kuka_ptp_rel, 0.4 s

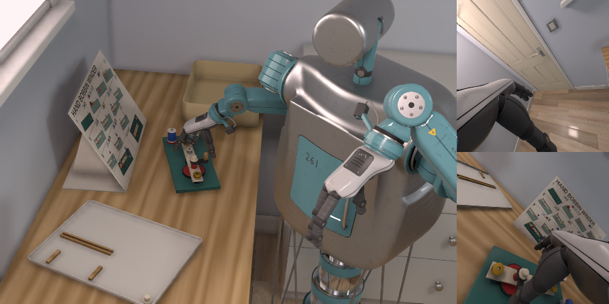R joints -53 0 56 138 33 -55 16, 110 -517 102, 1 -7 -100, 67 -74 6, 71, tips 15 -12 123, 16 106 124, 6 44 76. L joints 107 55 -51 116 84 -111 54, 426 266 504, 0 0 -100, -100 0 0, 96, tips 15 12 123, 21 -106 124, 4 -106 125. Torso joints 343. Base. Camera 1133 766 1188, -56 -62 -55, -76 65 5

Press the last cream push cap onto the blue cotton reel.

R: PTP_REL {A1 5.00, A2 3.05, A3 -2.07, A4 1.63, A5 -4.62, A6 -6.15, A7 3.08}
R: GRIP(66.9)
R: SET_thumb({thumb_x -0.1, thumb_y 4.2, thumb_z 1.1})
R: SET_index({index_x 0.1, index_y -4.5, index_z 1.0})
